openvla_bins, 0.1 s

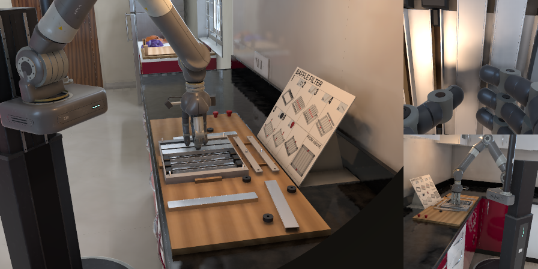R -16 21 1395, 3 93 36, -17 -35 92, 16, tips 0 -21 176, 30 19 178, 0 19 178, -30 19 178. Base. Camera 586, -3 -93 -36

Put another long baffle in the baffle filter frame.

128 119 128 128 128 128 28 128 128 128 128 128 128 128 128 128 128 128 128 128 128 128
